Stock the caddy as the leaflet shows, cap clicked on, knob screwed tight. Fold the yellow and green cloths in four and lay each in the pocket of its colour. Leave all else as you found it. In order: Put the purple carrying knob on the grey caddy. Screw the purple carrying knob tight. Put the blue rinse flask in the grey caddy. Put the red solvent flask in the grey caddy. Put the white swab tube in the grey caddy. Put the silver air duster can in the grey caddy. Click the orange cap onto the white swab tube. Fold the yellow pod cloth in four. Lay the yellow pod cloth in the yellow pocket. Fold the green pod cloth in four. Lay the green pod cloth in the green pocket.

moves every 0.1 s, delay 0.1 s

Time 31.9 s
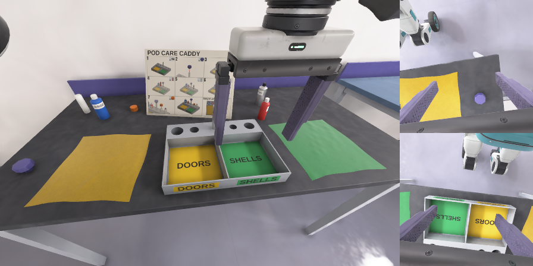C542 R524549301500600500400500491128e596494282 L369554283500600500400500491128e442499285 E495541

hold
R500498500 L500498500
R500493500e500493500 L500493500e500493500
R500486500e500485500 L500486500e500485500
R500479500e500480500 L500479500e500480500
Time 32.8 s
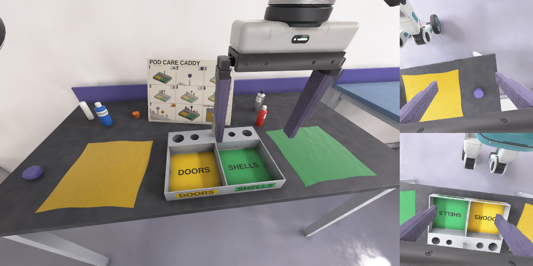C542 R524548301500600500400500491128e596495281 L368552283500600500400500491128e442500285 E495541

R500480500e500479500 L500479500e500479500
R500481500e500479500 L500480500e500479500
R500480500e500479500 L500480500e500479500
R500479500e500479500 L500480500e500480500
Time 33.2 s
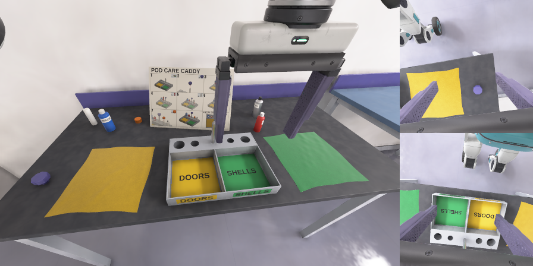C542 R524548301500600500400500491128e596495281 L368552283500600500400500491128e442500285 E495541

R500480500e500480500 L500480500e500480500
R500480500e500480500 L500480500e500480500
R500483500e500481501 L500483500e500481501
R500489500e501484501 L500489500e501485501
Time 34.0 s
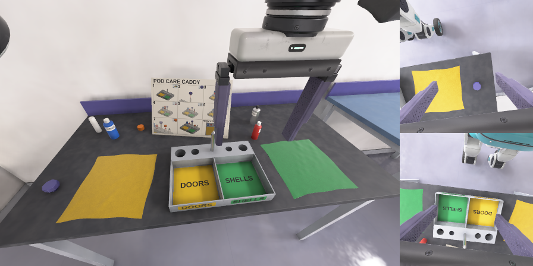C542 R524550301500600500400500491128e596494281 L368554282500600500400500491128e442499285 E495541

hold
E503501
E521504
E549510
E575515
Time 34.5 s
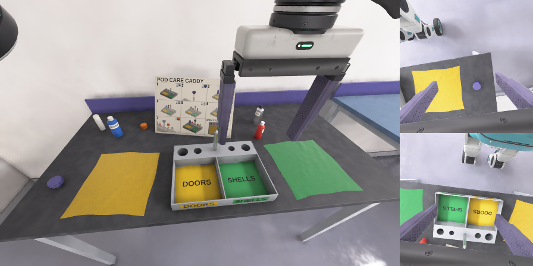C542 R528549300500600500400500495128e598494277 L371554288500600500400500495128e445499288 E497542

E583517
E568514
hold
hold
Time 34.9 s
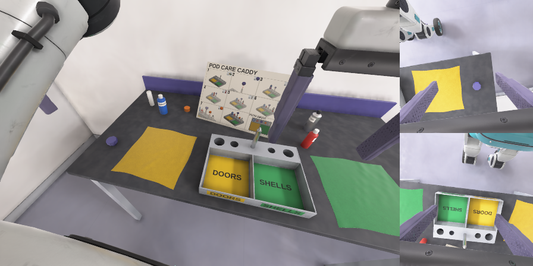C546 R549548288500600500404500527128e608493244 L396552326500600500404500527128e466497302 E516546

hold
hold
hold
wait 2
L501507510500498500460
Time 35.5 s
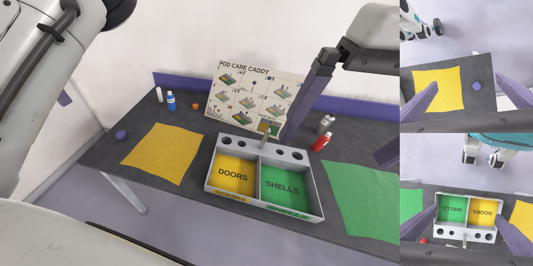C546 R551548286500600500405500530128e609493240 L400552330500600500405500531128e469497303 E518546

L502515521500495500460
L502523532500492500460
L502529540500489500460
L503535542500488500500
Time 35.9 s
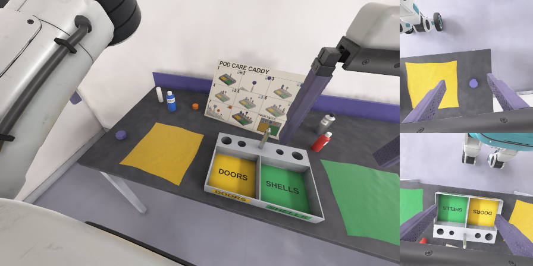C546 R551548286500600500405500530128e609493240 L400560340500600500402500522088e468502307 E518546

L503538540501488500500
L503541537501489500500
L503544534501489500500e491524511
L502548530501488500500e492524509
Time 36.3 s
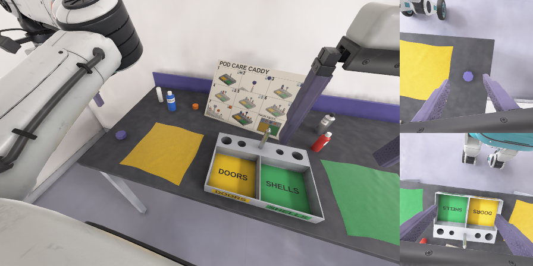C546 R551548286500600500405500530128e609493240 L402577357500600499400500504073e463513314 E518546

L502550525501488500500
L501552520501488500500
L501553515501489500500
L500554510501489500500
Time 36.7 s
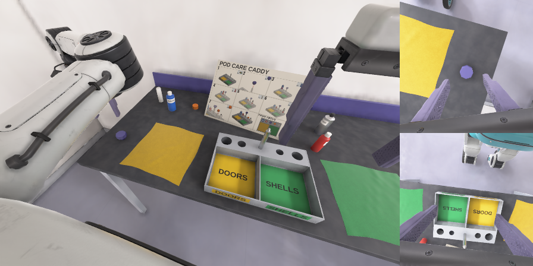C546 R551548286500600500405500530128e609493240 L403599367500600499401500486073e459526318 E518546

L500551506501489501500
L500541503501492501500
L500529501501495500500
L499515500
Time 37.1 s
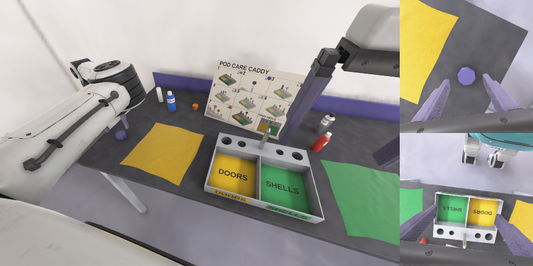C546 R551548286500600500405500531128e609493240 L403619370500600499404500473073e457537319 E518546

hold
hold
hold
L501510500
L501520500501500500500
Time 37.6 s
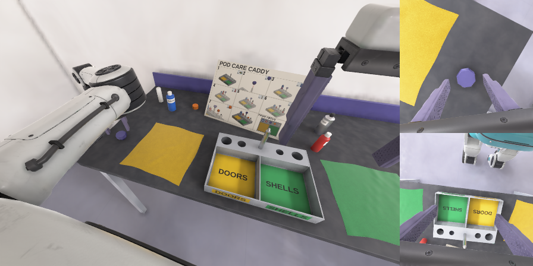C546 R551548286500600500405500531128e609493240 L403622370500600500404500472073e456540319 E518546

L500523500
L500520500
L500513500
L500504500
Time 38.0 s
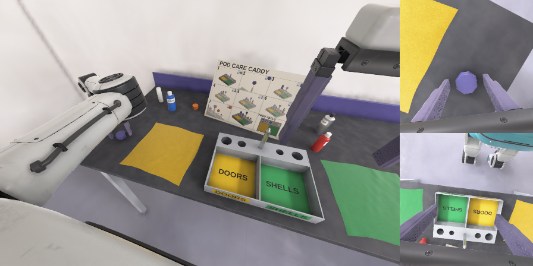C546 R551548286500600500405500530128e609493240 L403630370500600500404500472073e455544319 E518546

hold
L500499500500500500463
hold
hold
hold
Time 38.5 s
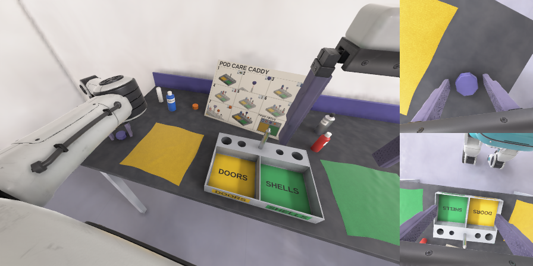C546 R551548286500600500405500530128e609493240 L403631370500600500404500472073e455545319 E518546

hold
hold
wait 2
L500491500
L500481500
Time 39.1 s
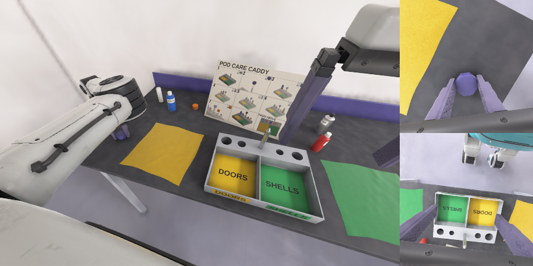C546 R551548286500600500405500530128e609493240 L403631370500600500404500472046e455545319 E518546

L501469500
L501461500
L500457500
L500460500
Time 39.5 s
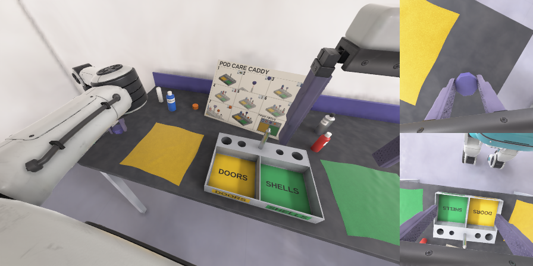C546 R551548286500600500405500530128e609493240 L403619370500600501404500472046e457538319 E518546

L500468500
L500478500
L500489500
hold
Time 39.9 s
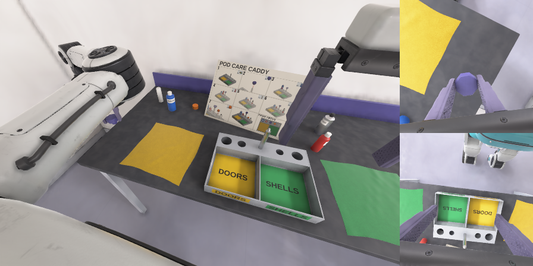C546 R551548286500600500405500530128e609493240 L403605370500600501404500472046e458531319 E518546

hold
B501500499
L500500500 B505500490
B513500475
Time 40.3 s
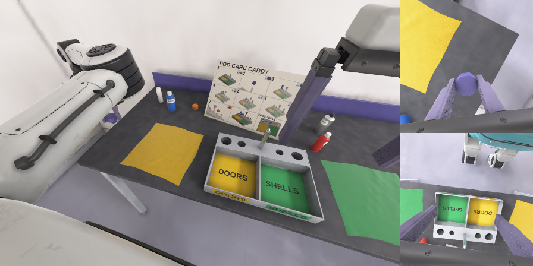C546 R551548286500600500405500531128e609493240 L403604370500600501404501472046e458530319 E518546

L502500501 B522499458
L503500502 B529498445
R502501501 B533498437
L501500501 B534498435
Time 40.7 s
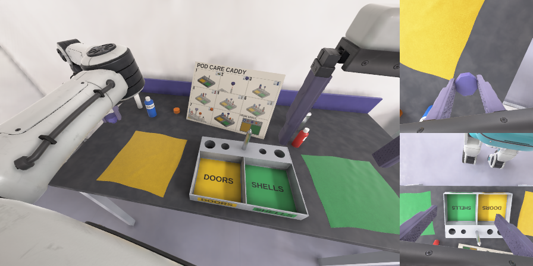C546 R551548286500600500405500531128e608493241 L403604370500600500404500472046e455530316 E518546

L500500500 B532499439
B526499450
B519499464
L498499498 B509499481
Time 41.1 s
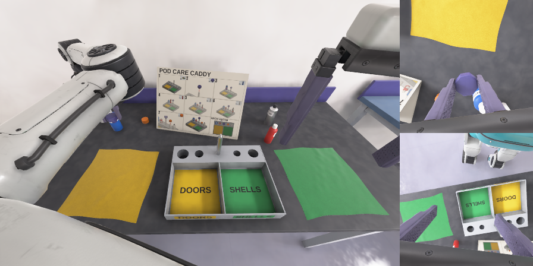C546 R551548286499600500405499530128e608493240 L403604370500600500404500472046e456530317 E518546

R499499499
R498499499 L497499498
hold
hold
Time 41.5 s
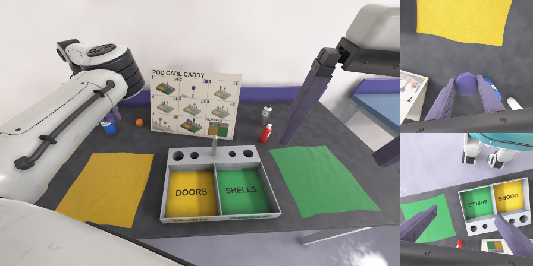C546 R551548286500600500405500530128e609493240 L403604370500600501404500471046e458530319 E518546

hold
hold
L500500500
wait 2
L499498499
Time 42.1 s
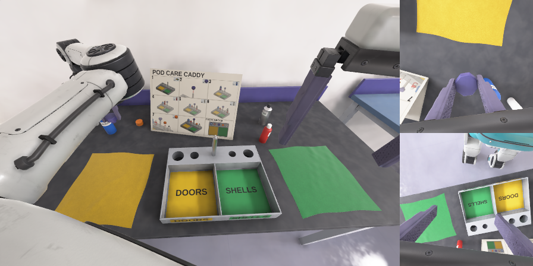C546 R551548286500600500405500531128e609493240 L403604370500600500404500472046e458530319 E518546

L494491496497499503500
L488482493494498506500
L484472488492496509500
L481465484490494512500
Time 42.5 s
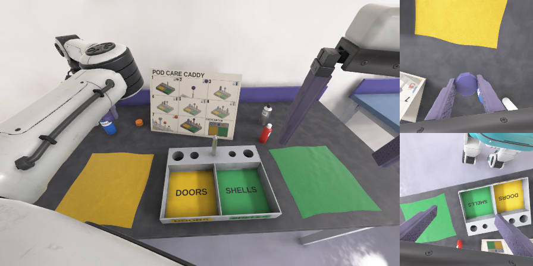C546 R551548286500600500405500530128e609493240 L400600368496600496405495470046e457530319 E518546

L481462482489494513500
L483463481489493514500
L485464482490492514500
L487465482490492514500
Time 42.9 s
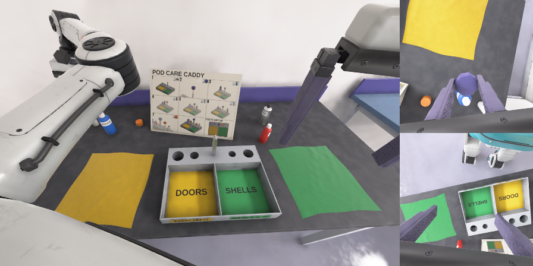C546 R551548286500600500405500530128e609493240 L392584361478595480411472464046e457528319 E518546

L489466481490492514500
L490467481491492515500
L492467482492492515500
L493467482492492515500
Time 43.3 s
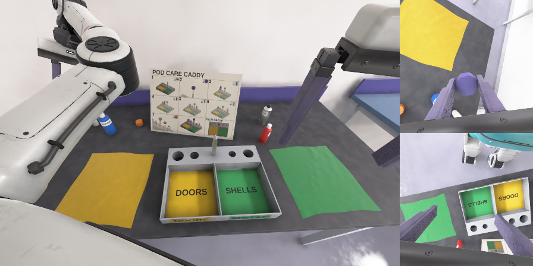C546 R551548286500600500405500530128e609493240 L387569352462585463425448459046e457528319 E518546

L494468482492492515500
L495469482492492515500
L497468483493492516500
L498468483493492516500
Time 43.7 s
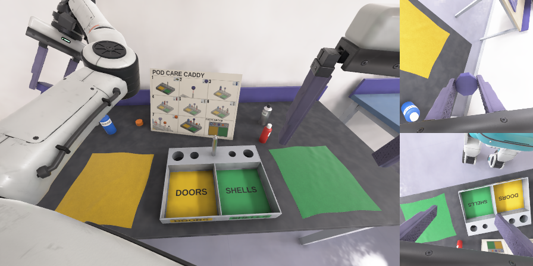C546 R551548286500600500405500530128e609493240 L385554345449569449444428458046e458530319 E518546

L499469483493492516500e501505500
L500469483493492516500e501505500
L501468483493493516500e503505500
L502468483493493516500e502508500
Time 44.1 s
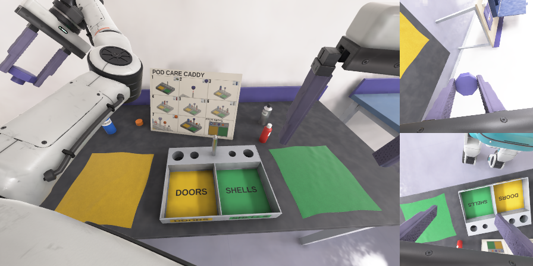C546 R551548286500600500405500530128e609492240 L384538336441548435472412462046e459532318 E518546

L504468483493493516500
L506468483493492516500
L508468483493492516500
L510468483492492515500
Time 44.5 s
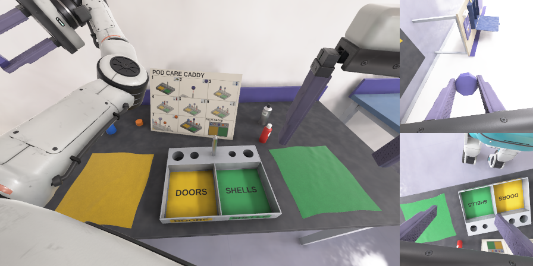C546 R551548286500600500405500530128e609493240 L386526330439529426494405468046e460536318 E518546

L513468484492492515500
L516468484492492516500
L519468484492491515500e503509498
L522469485493491515500
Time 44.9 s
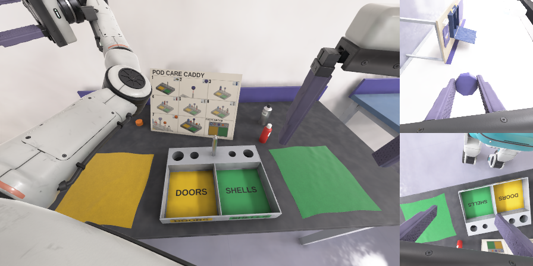C546 R551548286500600500405500531128e609493240 L392512322444506417520404480046e460541318 E518546

L525470485493490515500
L528471486493489514500e493517499
L531473486494488514500e489518500
L534476486494488514500e488518501
